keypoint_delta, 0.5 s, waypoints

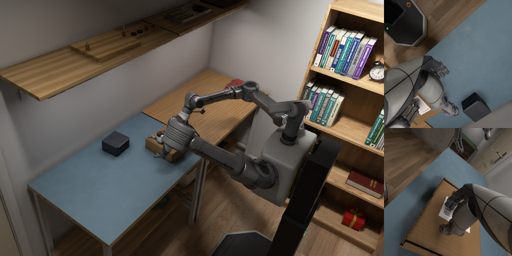R 66 1290 1616, 4 100 4, -63 6 -77, 51, tips 13 18 134, 25 86 136, 7 84 136, -11 84 131. L -80 1170 1361, -70 50 51, -40 -87 29, 91, tips 10 3 134, 25 -104 135, 7 -104 135, -12 -105 132. Base. Camera 2161, 6 60 80, 99 -10 0

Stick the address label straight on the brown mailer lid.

R488504483488505486494496493t500500500i500498500m499499500r500500500 L500500499503504498499496501t500499500i500501500m500500500r500501500
